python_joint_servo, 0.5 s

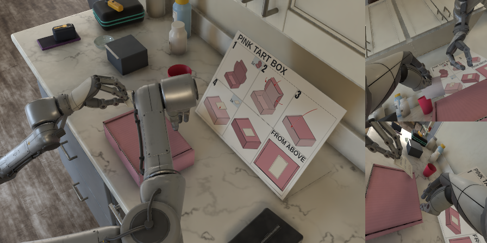R joints 84 51 -68 94 87 -59 14, 735 -89 146, 0 0 -100, 66 75 0, 12, tips 16 36 134, 25 65 136, 7 65 135, -11 65 131. L joints 19 9 -22 121 -14 -35 32, 671 82 151, 83 -36 -42, -43 5 -90, 0, tips 17 -44 134, 25 -55 135, 6 -59 135, -11 -56 131. Torso joints 681. Base. Camera 237 -742 976, 44 55 -71, 78 -62 0
right.servo_j([1.473, 0.888, -1.178, 1.639, 1.515, -1.021, 0.249])
right.gripper.move(0.012)
right.move_thumb(0.016, 0.036, 0.134)
right.move_index(0.025, 0.065, 0.136)
right.move_middle(0.007, 0.065, 0.135)
right.move_ring(-0.011, 0.065, 0.131)
left.servo_j([0.340, 0.151, -0.380, 2.105, -0.242, -0.614, 0.559])
left.gripper.move(0.000)
left.move_thumb(0.017, -0.044, 0.134)
left.move_index(0.025, -0.055, 0.135)
left.move_middle(0.006, -0.059, 0.135)
left.move_ring(-0.011, -0.056, 0.131)
torso.move(0.681)
base.move(0.000, 0.000, 0.000)

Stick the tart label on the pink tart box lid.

right.servo_j([1.473, 0.887, -1.179, 1.639, 1.514, -1.021, 0.250])
right.move_index(0.024, 0.065, 0.136)
left.servo_j([0.383, 0.117, -0.630, 2.027, -0.641, -0.661, 0.901])
left.move_thumb(0.016, -0.049, 0.132)
left.move_index(0.024, -0.051, 0.133)
left.move_middle(0.006, -0.057, 0.134)
left.move_ring(-0.011, -0.057, 0.131)
